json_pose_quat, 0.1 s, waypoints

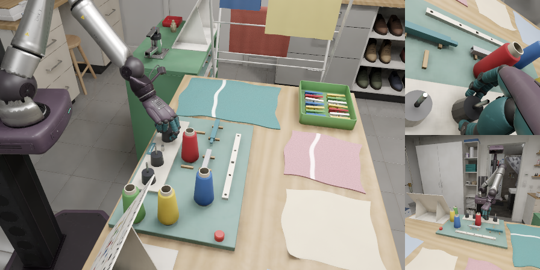R 498 26 942, 1 2 -100, 80 -60 0, 35, tips 15 22 124, 24 72 125, 7 72 125, -10 42 56, -22 42 51. Base. Camera 621 -857 1637, 0 78 -62, 100 1 1
{"arm": {"position": [0.498, 0.026, 0.942], "rotation": [0.005, -0.895, -0.447, -0.010], "gripper": 0.035, "thumb": [0.015, 0.022, 0.124], "index": [0.024, 0.072, 0.125], "middle": [0.007, 0.072, 0.125], "ring": [-0.010, 0.042, 0.056], "little": [-0.022, 0.042, 0.051]}, "base": [0.000, 0.000, 0.000]}

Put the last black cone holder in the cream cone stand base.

{"arm": {"position": [0.518, 0.032, 0.994], "rotation": [0.004, -0.895, -0.447, -0.010], "gripper": 0.038, "thumb": [0.015, 0.019, 0.124], "index": [0.024, 0.074, 0.125], "middle": [0.007, 0.075, 0.125], "ring": [-0.010, 0.042, 0.057], "little": [-0.021, 0.041, 0.051]}}
